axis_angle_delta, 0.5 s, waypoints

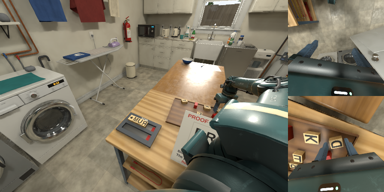R 179 -785 34, -1 -1 -100, -59 -81 1, 52. L 430 263 388, 0 0 -100, 0 100 0, 110. Base. Head -40 36. Camera 96 -56 531, 62 -52 -59, -64 -77 0

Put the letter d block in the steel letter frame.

right position: 0.0 0.0 -0.1; gripper: 0.6
left position: 0.0 0.0 0.0
base: 0.0 0.0 0.0
